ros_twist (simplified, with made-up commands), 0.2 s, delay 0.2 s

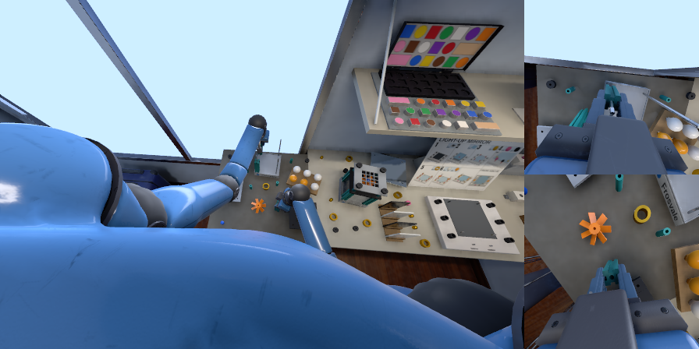R 360 8 103, 5 28 -96, 99 -17 0, 25. L 651 189 158, 29 4 -96, 13 -99 -1, 25. Base. Camera 91 18 935, 43 12 -89, 28 -96 0

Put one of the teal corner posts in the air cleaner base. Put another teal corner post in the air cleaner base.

right_twist: {linear: {x: 0.000, y: 0.000, z: 0.000}, angular: {x: 0.00, y: 0.00, z: 0.00}}
right_gripper: {position: 0.000}
left_twist: {linear: {x: 0.001, y: 0.000, z: -0.026}, angular: {x: 0.00, y: 0.00, z: 0.00}}
left_gripper: {position: 0.000}
cmd_vel: {linear: {x: 0.000, y: 0.000}, angular: {z: 0.00}}
